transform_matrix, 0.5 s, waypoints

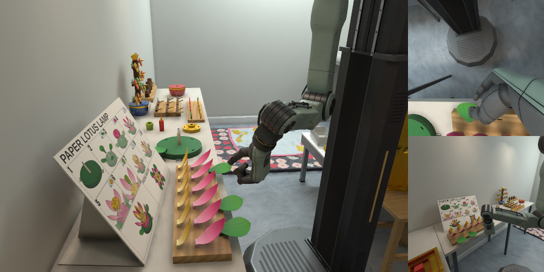R 366 65 58, 54 -71 -45, -39 26 -88, 7, tips 19 38 148, 21 75 150, 8 52 89, -13 48 80. Base. Camera 624 878 517, -18 -91 -38, -98 19 0
matrix: -0.746 -0.390 0.540 0.366 -0.652 0.261 -0.712 0.065 0.136 -0.883 -0.449 0.058; gripper: 0.007; thumb: 0.019 0.038 0.148; index: 0.021 0.075 0.150; middle: 0.008 0.052 0.089; ring: -0.013 0.048 0.080
base: 0.000 0.000 0.000

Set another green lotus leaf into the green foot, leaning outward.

matrix: -0.746 -0.389 0.541 0.377 -0.652 0.262 -0.711 0.053 0.136 -0.883 -0.449 0.048; gripper: 0.002; thumb: 0.019 0.041 0.148; index: 0.021 0.070 0.150
